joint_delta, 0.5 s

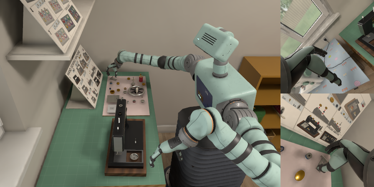R joints 27 62 5 62 66 -70 38, 525 -659 62, -1 2 -100, 81 -58 -1, 49, tips 13 8 105, 20 70 105, 5 70 105. L joints 15 93 31 125 122 -106 74, 414 361 343, 0 0 -100, -100 0 0, 81, tips 13 10 103, 18 -89 104, 3 -90 105. Torso joints 189. Base. Camera 604 809 966, -16 -79 -59, -98 18 3

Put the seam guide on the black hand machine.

R577483475366459560442501t500499500i500500500m500500500 L499500501500501499500500 B500500500
